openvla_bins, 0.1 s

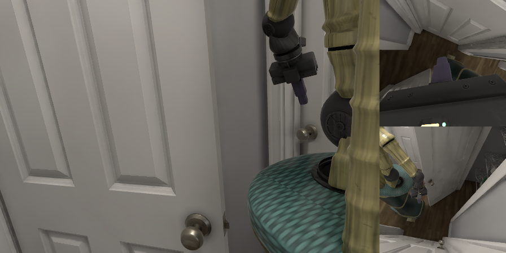R 314 -76 792, 44 80 42, 81 -16 -56, 0. Camera 1358, -11 -95 -30

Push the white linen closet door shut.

123 125 109 127 136 125 0
